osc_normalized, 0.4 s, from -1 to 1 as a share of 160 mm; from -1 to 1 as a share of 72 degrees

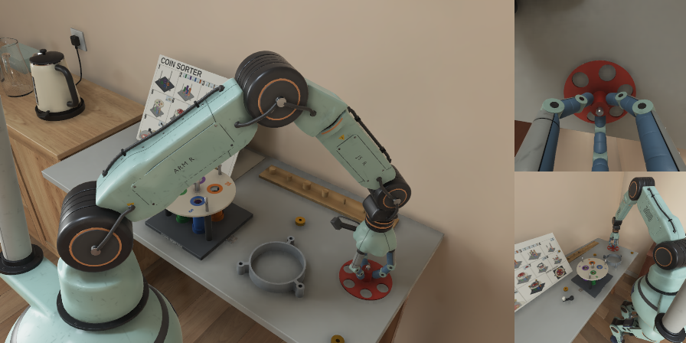R 424 -336 31, 0 1 -100, 96 -29 0, 23, tips 0 -20 147, 16 9 147, -17 10 147. Base. Camera -310 -558 847, 64 48 -59, 61 -79 1

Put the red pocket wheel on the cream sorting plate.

[-0.041, 0.214, 0.240, 0.000, 0.000, 0.000, 0.94, 0.000, 0.122, -0.065, -0.126, -0.071, -0.093, 0.126, -0.075, -0.088, 0.000, 0.000, 0.000]
